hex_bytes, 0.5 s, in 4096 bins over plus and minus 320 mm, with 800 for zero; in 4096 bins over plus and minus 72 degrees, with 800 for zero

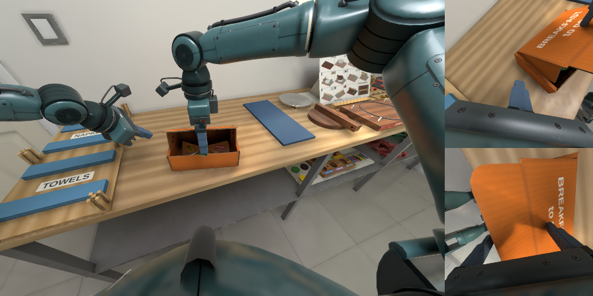R -55 264 345, 2 100 1, -11 0 99, 110. L -243 291 385, 30 77 57, 66 27 -70, 0. Base. Camera 416, 0 67 74, 100 0 0

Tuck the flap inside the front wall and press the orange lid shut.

8017F98038008008000008706C48D563A832A5BFF0800800800
